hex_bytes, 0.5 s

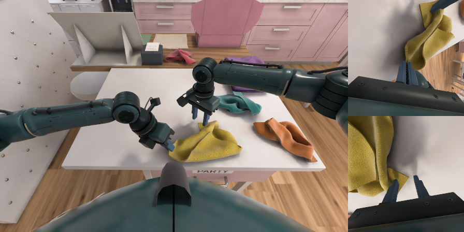R 101 455 382, 5 100 -5, -71 7 70, 40. L -15 444 253, 47 88 -1, 77 -41 -49, 3. Base. Head 0 49. Camera 1289, 0 75 66, 100 0 0

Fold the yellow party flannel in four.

80280A8EE800800800A23800800800800800800FFF800800800800800
